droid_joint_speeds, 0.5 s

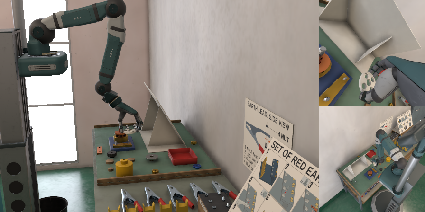R joints 14 68 129 -55 -16, 426 -83 123, 0 -17 -99, 100 -2 0, 52, tips 15 10 124, 24 78 125, 6 78 125. Torso joints 903. Base. Camera 237 -1801 685, 18 95 -25, 98 -19 -1

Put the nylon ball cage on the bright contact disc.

[-0.52, -0.20, 0.32, -0.11, 0.00, 0.61, 0.000, 0.000, 0.000, 0.000, 0.000, 0.000, 0.000, 0.000, 0.000, 0.000, 0.000, 0.000, 0.000]
